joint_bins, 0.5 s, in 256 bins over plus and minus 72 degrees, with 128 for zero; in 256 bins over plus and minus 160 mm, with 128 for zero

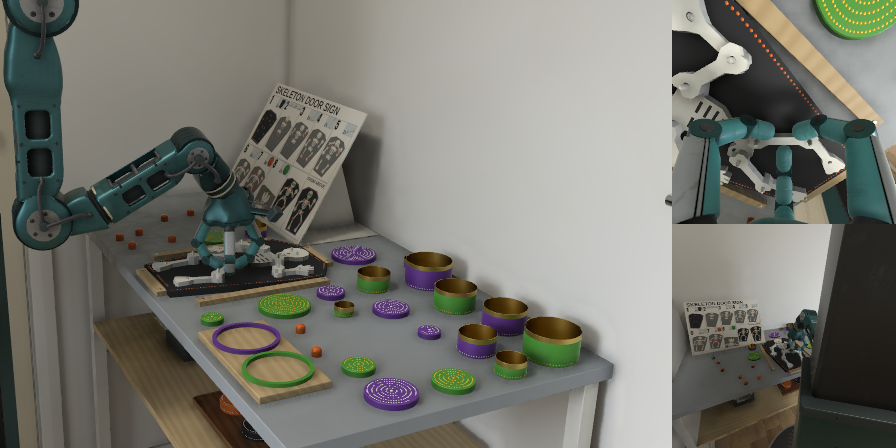R joints -26 -9 129 12 -81 164, 335 150 21, 0 0 -100, -71 -70 0, 24, tips 0 -21 136, 17 10 136, -18 10 136. Torso joints 641. Base. Camera 658 -1321 593, -9 95 -30, 99 10 4

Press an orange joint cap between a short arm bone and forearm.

136 137 140 133 106 127 48 128 128 128 128 128 128 128 128 128 128 128 128 128
